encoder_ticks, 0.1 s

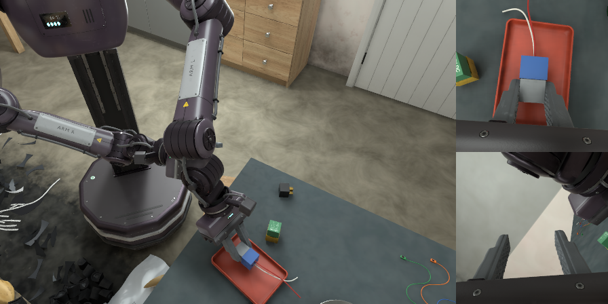R joints 54 -2 -105 63 50 -5 -70, 561 254 166, 63 73 27, 63 -27 -73, 52. L joints 92 17 -123 50 -54 -6 -21, 733 259 52, 44 25 -86, 50 -86 0, 27. Torso joints 705. Camera 1018 130 728, -63 21 -75, 31 95 1
2659,2030,854,2768,2612,1995,1253,52,3099,2243,647,2615,1437,1975,1807,27,705

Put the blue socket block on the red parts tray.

2658,2030,854,2767,2612,1995,1253,52,3096,2242,646,2611,1440,1975,1807,1,705
